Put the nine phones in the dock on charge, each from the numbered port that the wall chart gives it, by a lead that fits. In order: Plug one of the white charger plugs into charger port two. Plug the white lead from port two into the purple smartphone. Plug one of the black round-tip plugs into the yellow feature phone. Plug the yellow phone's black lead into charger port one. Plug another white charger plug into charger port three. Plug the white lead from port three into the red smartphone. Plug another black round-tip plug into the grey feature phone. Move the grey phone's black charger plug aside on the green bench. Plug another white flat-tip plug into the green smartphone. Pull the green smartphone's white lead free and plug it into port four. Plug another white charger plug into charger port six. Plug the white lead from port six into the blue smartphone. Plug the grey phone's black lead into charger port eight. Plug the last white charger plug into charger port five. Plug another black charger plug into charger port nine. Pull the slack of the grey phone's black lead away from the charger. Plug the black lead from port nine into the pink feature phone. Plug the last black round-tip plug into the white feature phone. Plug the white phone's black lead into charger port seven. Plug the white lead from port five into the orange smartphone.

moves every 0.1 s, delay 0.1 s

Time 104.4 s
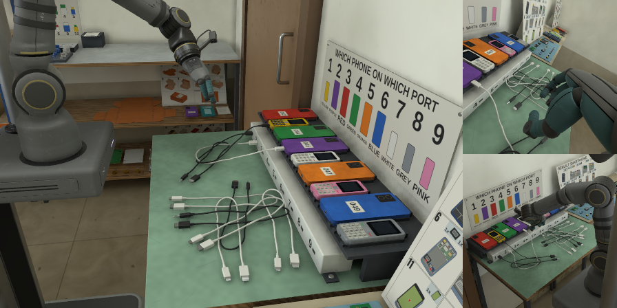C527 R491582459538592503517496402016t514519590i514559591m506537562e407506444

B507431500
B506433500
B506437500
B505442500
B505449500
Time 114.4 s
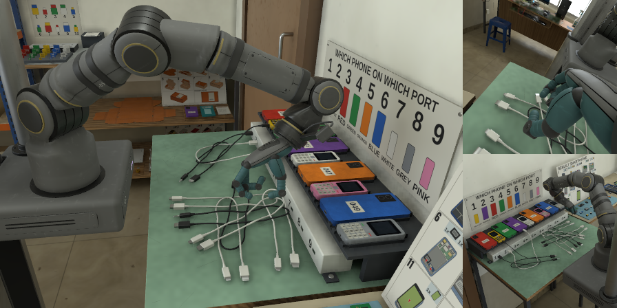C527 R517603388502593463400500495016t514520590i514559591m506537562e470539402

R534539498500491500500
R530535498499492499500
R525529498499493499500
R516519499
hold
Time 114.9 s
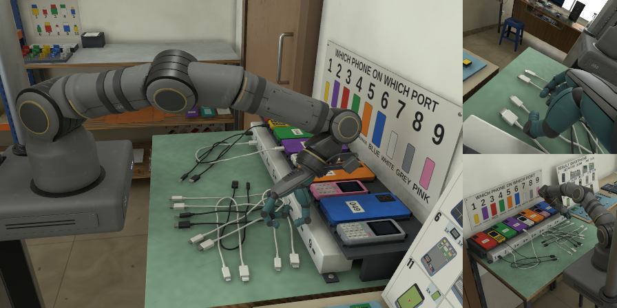C527 R530617388505593463401500485016t514520590i514559591m506537562e478556407

hold
hold
hold
R498499497500494500500
R496498494500488500500
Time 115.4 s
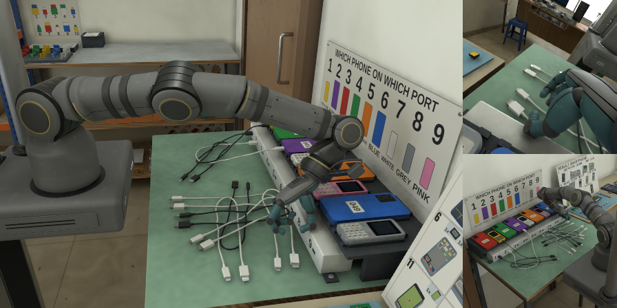C527 R531619388506593463401500483016t514520590i514559591m506537562e478557408

R493497491500481500500
R491496490500477500500
R489496489500475500500
R489497489501475500500
R490497489501475500500
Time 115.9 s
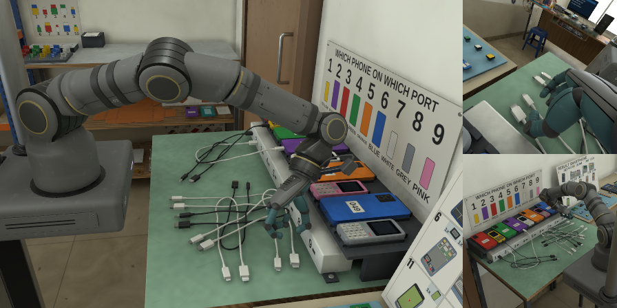C527 R528618384517593466410500456016t514520590i514559591m506537562e472542403

R491498489500475500500
R494500490500474501500
R497503491499474501500
R500506492499474501500
R502508493499475501500
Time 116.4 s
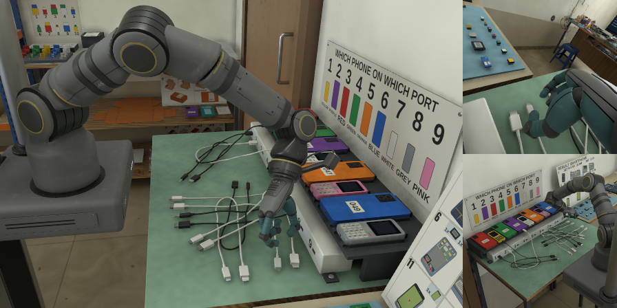C527 R526618380527593474432499427016t514520590i514559591m506537562e465532400

R502508493499475501500
R502508493500475500500
R502508492500475500500
R502508493499474500500
R502508493499474500500
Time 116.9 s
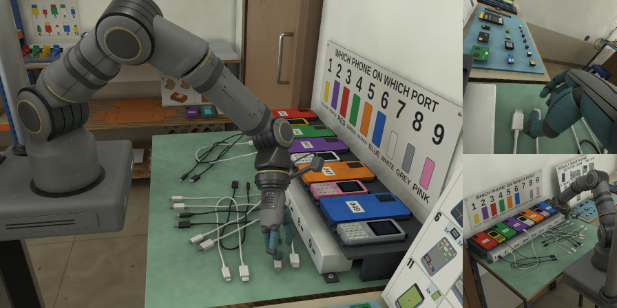C527 R527621377534593484461498408016t514520590i514559591m506537562e461528398

R502508493499475500500
R502508493499478500500
R501509495499483500500
R501513497500489500500
R499516498
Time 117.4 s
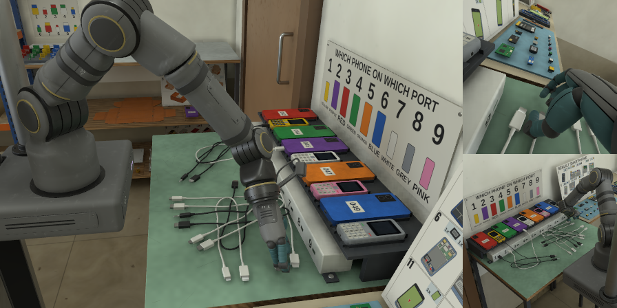C527 R528625375537593493492496400016t514520590i514559591m506537562e458526397

R494514498
R488508499500499500500
R482504499
R481500499
R484495499
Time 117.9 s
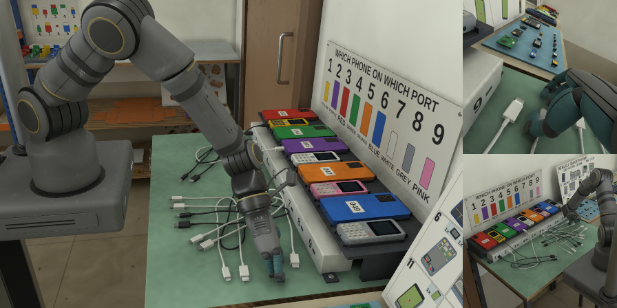C527 R524629375537593495495497400016t514519590i514559591m506537562e457525396

R492491500
R507490502
R523492505e506506498
R534495507
R538499507
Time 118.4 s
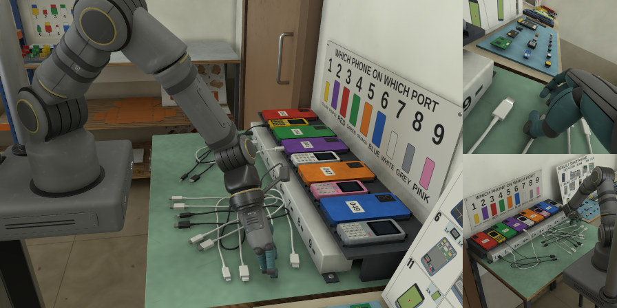C527 R525626375537593495495497400016t514519590i514559591m506537562e457525397

R533504507
R524508505
R509509503
R496507500
R487504499
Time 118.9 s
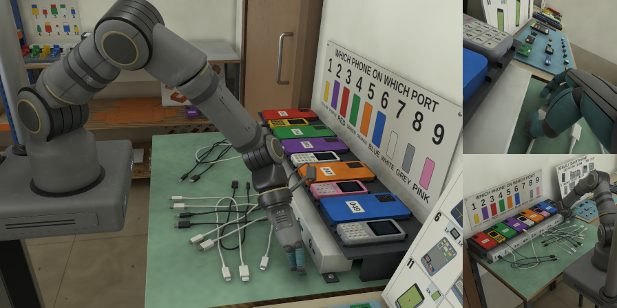C527 R535628378537593495495497400016t514520590i514559591m506537562e462531397

R482502498t499500501
R486493500500501500500
R492485502500503500500
R497483504500509500500
R499487505500516500500
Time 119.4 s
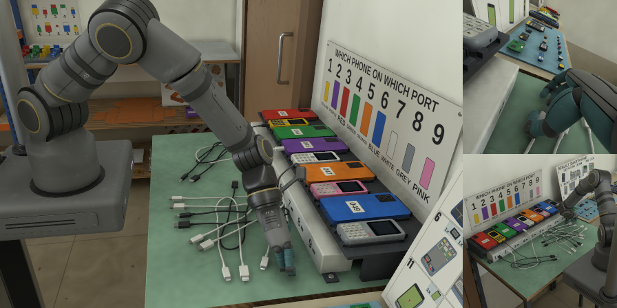C527 R530626378537593494493497400016t514520591i514559591m506537562e460527398

R498492506501521500500
R498495506501524500500
R498496507501525500500
R498496506500526501500
R497496506500526501500
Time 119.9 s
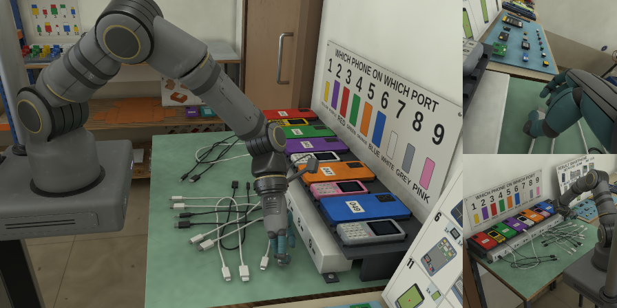C527 R529623380535593484464498407016t514520591i514559591m506537562e464530400

R497495506500526500500
R497495506501526500500
R498495506501525500500
R498496506501525500500
R498496506500525500500
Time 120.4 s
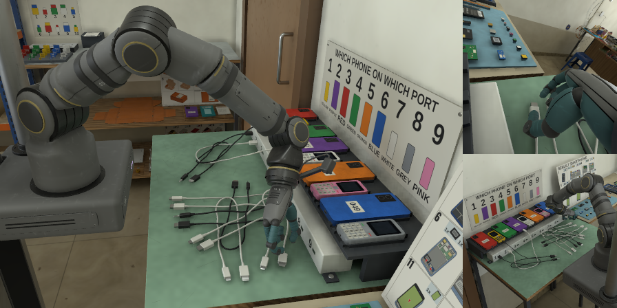C527 R528621382527593474433498426016t514520591i514559591m506537562e468536402

R498496506500526500500
R498496506500526500500
R498495505500526499500
R498495505500525499500
R498495505500525499500
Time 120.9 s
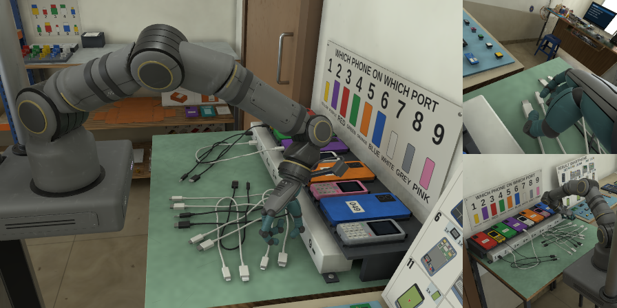C527 R527619384516593466411499455016t514520591i514559591m506537562e473543403

R498496505500525500500
R498496505500524500500
R498496505500522500500
R498497503500515500500
hold
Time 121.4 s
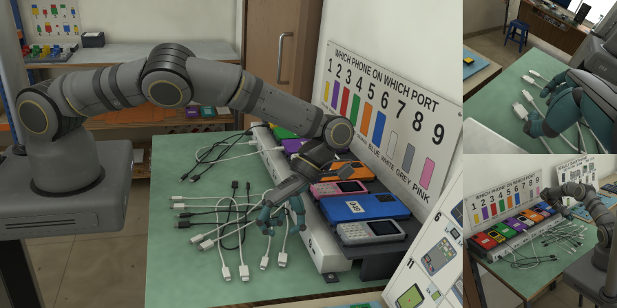C527 R526618386505593463401500487016t514520591i514559591m506537562e476551404

R500500500500503500500
R500500500
hold
hold
R501505497500504500500t500502500i500499500
R502511495500509500500t500504499i500496499m500500498
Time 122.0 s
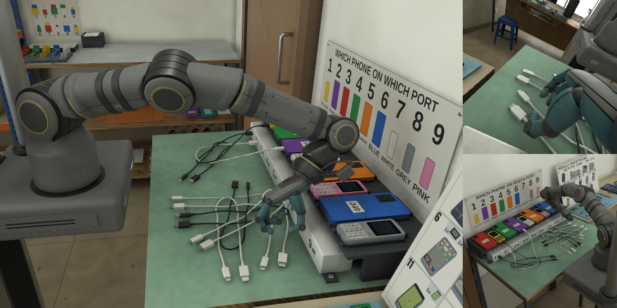C527 R525618386503593462400500492016t514520591i514559591m506537562e476552404

R503518492501513500500t500501500i500499500m499500500
R504521491500515499500t500503499i500497499m500500499
R503521492500513499500t500499500i500501501m500500501
R502519494500509500500
R502517497
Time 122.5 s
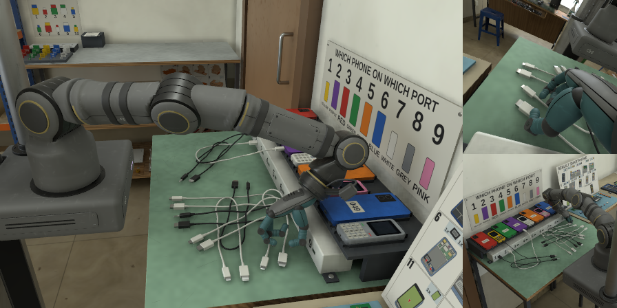C527 R526625383497593463400500509012t514522590i514557591m505536562e479566406

R502515498
R502510499
hold
hold
Rt500502500i500497500
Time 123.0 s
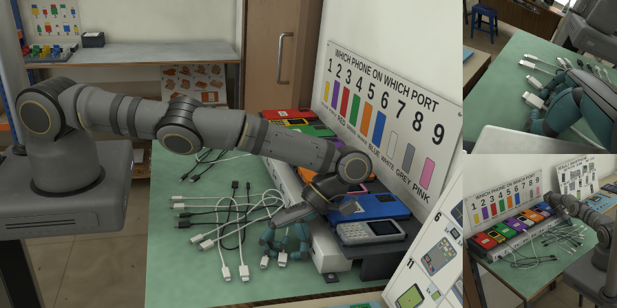C527 R527629383495593463401500512013t514521590i514558592m505537562e479574408

Rt501505500i501495500
hold
Ri500495500
Ri500495500
R500500500t500498500i500499500
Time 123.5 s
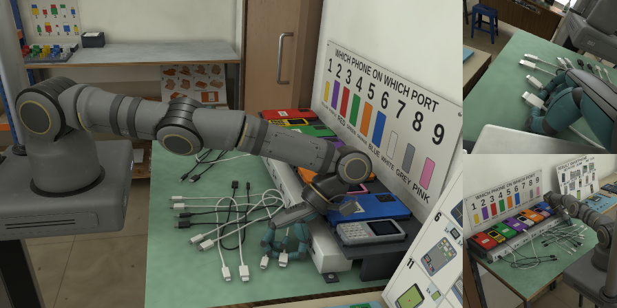C527 R527630383495593463401500512006t515526590i515552592m505537562e479574408

Rt500500499i501497498m500500499
Rt500502499i501496498m500500497
Rt500503499
R500500500m500500497
Ri500498499m500500497
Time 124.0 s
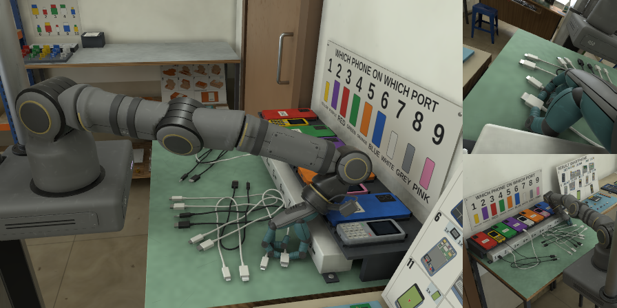C527 R527630383496593463401500512006t515525590i515550591m505537559e479574408

hold
hold
Rt500501499
hold
hold
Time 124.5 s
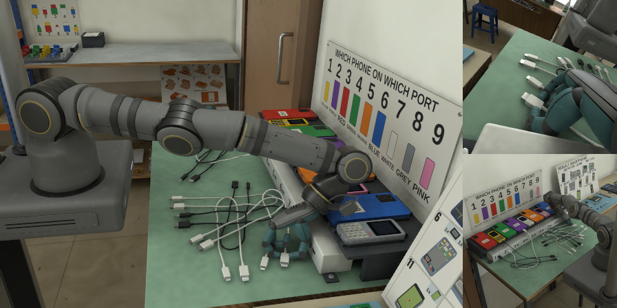C527 R527630383496593463401500512006t515525590i515550591m505537557e479574408

hold
R499500501
hold
hold
R499500500
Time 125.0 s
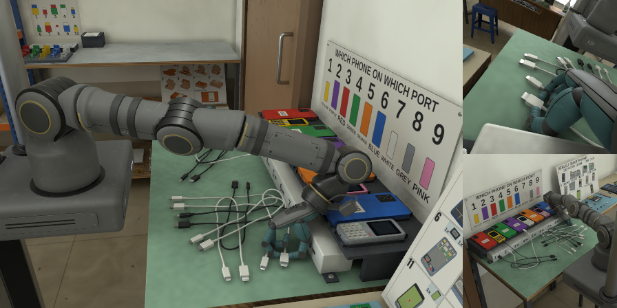C527 R527630383496593463401500512006t515525590i515550591m505537557e479573408

hold
hold
hold
R499490500500497500500t500504499i501496498
R499479501500495500500t500505498i501494497m500501498
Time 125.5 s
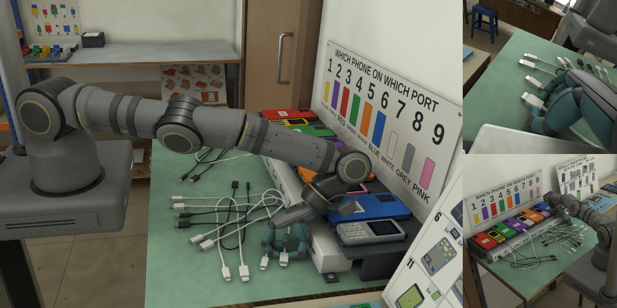C527 R527630383495593463401500512006t515525590i515550591m505537557e479572407

R498469502500492499500t500506498m500500498
R497466504500491500500m500500498
R497466507500489500500m500500498
R498468512500486500500
R500473519500482500500m500501499
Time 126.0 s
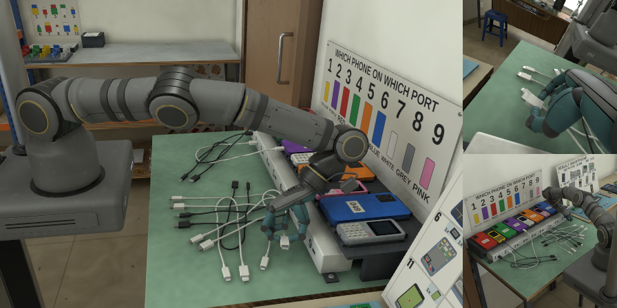C527 R526618385500593463400500499006t515526590i515550591m505537554e477554404

R501478525500479500500t501507497i502492496m500501499
R501481529500477500500t501508497i502491496
R501483531500476500500t501510496i502490495
R501483531500475500500t501511495i501489494
R501483531500475501500t501513494i501488493
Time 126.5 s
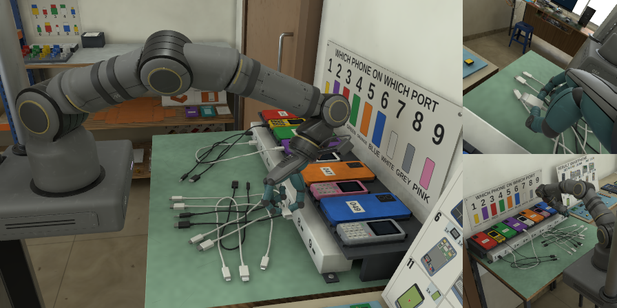C527 R527609395512593464405500469006t515526590i516550592m505538553e473541408

R501484532500475501500
R501485532500476500500t501514493i502486492
R499487533500476500500
R498489535500476500500t502512495i498488493
R496492536500475500500t503513494i500487492
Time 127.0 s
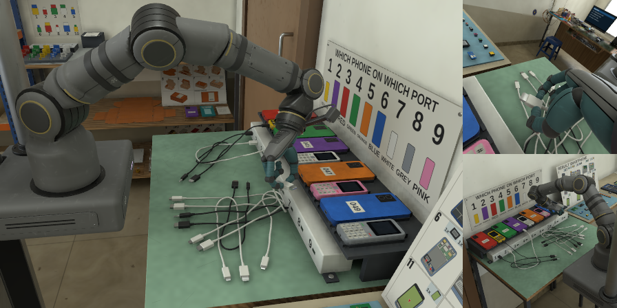C527 R527603409523593470421500438005t513526590i517550592m505538553e468532413

R495494537501475500500t503514493i500486491
R494495538500475500500t503514493
R494496539500476500500
R494496539500476500500
R493496540501475500500t503513494i501487492
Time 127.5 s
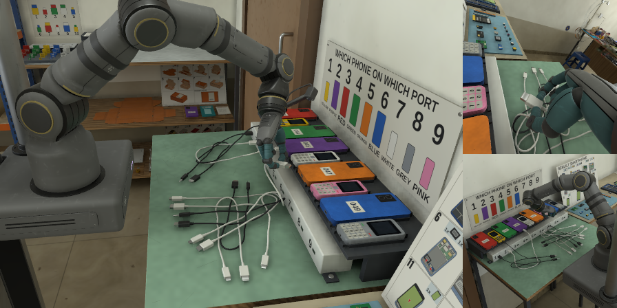C527 R526601424532593480447500415006t514526590i516550592m505538553e463526418

R491498542500475500500t504514493i502486491
R488499546500475500500
R485501549500476500500t503513494i501488492
R482503551500477500500t501512495i502490494
R480504552501478500500t501510496i502491495
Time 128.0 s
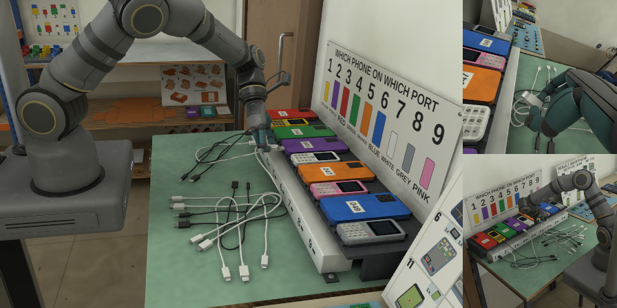C527 R522600441537593491477500403006t516526591i515549592m505538553e460523421

R479505553501478500500t500509496i501492496
R480508551501480501500t500507497i501493497e501504515
R482511549500483501500e506509516
R485516544500486500500
R488520540500489500500
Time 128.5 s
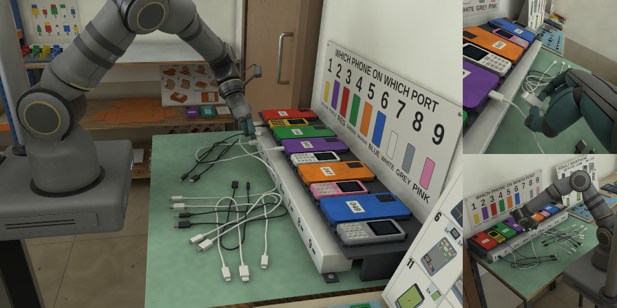C527 R513604465537593503508500400006t516525591i515550592m505538553e460524429

R491526533501491500500
R495530526501493500500
R498532516501494500500
R500533508501495500500
R502533502501496500500
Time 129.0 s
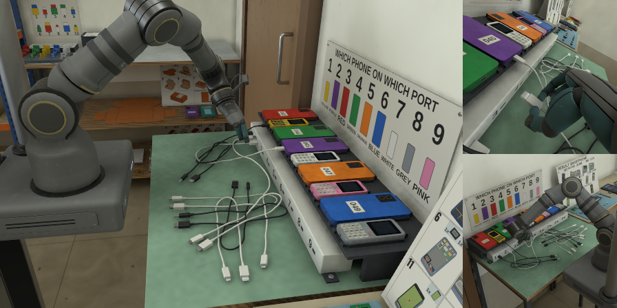C527 R510615477537593508520500402006t516525591i515550592m505538553e465531436

R503531500501497500500
R502522499
hold
hold
hold
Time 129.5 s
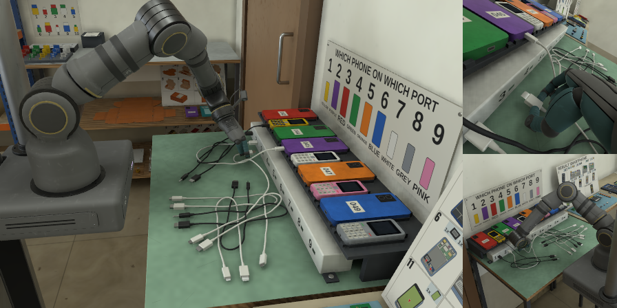C527 R511625477536593509523501403006t516525591i515550592m505538553e467535438

hold
hold
R501499499
R502499499
hold
